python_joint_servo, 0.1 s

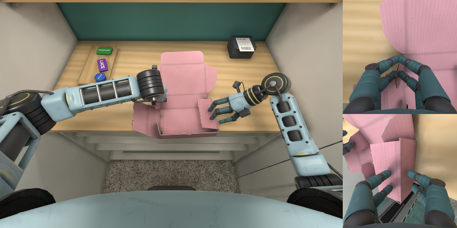R joints 8 32 -6 108 -108 98 -68, 417 -179 69, -2 62 -79, 3 -79 -62, 32, tips 19 -25 131, 19 23 130, -19 33 131, -19 -24 130. L joints 62 29 -82 108 -144 86 -14, 503 60 79, 49 2 -87, -1 -100 -3, 0, tips 19 4 131, 19 -8 131, -19 -13 130, -19 4 130. Torso joints 762. Base. Head 0 60. Camera 121 -1 585, 50 0 -86, 0 -100 0
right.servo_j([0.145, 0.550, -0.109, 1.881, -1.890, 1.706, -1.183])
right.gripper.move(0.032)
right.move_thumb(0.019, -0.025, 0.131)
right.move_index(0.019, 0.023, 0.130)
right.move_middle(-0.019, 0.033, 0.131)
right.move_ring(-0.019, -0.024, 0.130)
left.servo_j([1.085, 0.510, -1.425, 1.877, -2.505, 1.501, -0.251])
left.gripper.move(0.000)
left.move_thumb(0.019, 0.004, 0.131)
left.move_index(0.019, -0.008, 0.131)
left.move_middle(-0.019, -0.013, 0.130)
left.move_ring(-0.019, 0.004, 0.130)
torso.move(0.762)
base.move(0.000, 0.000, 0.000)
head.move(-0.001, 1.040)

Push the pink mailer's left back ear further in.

right.servo_j([0.145, 0.550, -0.111, 1.878, -1.894, 1.704, -1.185])
right.gripper.move(0.015)
right.move_thumb(0.019, -0.018, 0.129)
right.move_index(0.019, 0.013, 0.127)
right.move_middle(-0.019, 0.024, 0.129)
right.move_ring(-0.019, -0.013, 0.127)
left.servo_j([1.090, 0.445, -1.515, 1.924, -2.645, 1.628, -0.131])
left.move_thumb(0.019, -0.001, 0.130)
left.move_index(0.019, -0.002, 0.129)
left.move_middle(-0.019, -0.010, 0.129)
left.move_ring(-0.019, 0.002, 0.129)
